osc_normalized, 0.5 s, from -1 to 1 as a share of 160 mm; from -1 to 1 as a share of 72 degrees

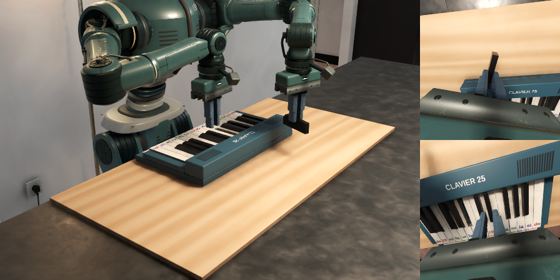R 348 -140 104, 3 0 -100, -1 -100 0, 14. L 516 -7 119, 0 1 -100, -32 -95 -1, 11. Base. Camera 1120 -1115 587, -57 72 -40, 78 62 -1

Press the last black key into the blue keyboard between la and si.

[-0.013, -0.567, 0.223, 0.002, 0.012, 0.000, -0.10, -0.534, -0.184, 0.005, -0.007, -0.016, 0.125, 1.00, 0.000, 0.000, 0.000]
